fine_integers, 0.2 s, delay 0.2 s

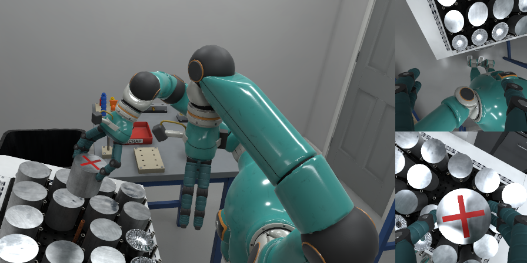R 517 57 1143, 46 31 -83, 74 -65 17, 73, tips 0 -43 145, 12 47 147, -12 48 147. L 263 264 1244, 0 0 -100, 0 -100 0, 126, tips 0 75 145, 12 -74 147, -12 -74 147. Base. Camera 276 811 1630, -1 -90 -43, -99 -5 12
51666,5697,114297,-26413,-12723,-8844,7310,0,-4250,14525,1151,4722,14691,-1151,4818,14668,26284,26366,124430,31415,3,3,12610,0,7515,14544,1152,-7409,14653,-1151,-7409,14653,0,0,0

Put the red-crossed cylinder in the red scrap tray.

51877,-4614,113894,-28185,-9900,-8629,5811,0,-571,13536,1152,1598,14187,-1152,1687,14182,26200,26366,124461,31422,3,11,12610,0,7516,14544,1151,-7410,14652,-1152,-7410,14652,2,3,1
